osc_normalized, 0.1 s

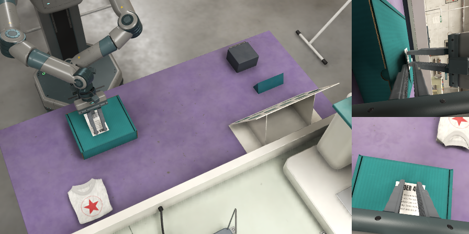R 878 -94 83, 42 0 -91, 0 -100 0, 29. L 786 -96 90, 99 -1 -17, 17 0 99, 12. Base. Camera 1878 -271 1669, -48 27 -84, 45 89 2

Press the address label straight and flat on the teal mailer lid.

[0.000, 0.000, 0.000, 0.000, 0.000, 0.000, 0.54, -0.021, -0.001, 0.003, 0.000, 0.000, 0.000, 0.81, 0.000, 0.000, 0.000]
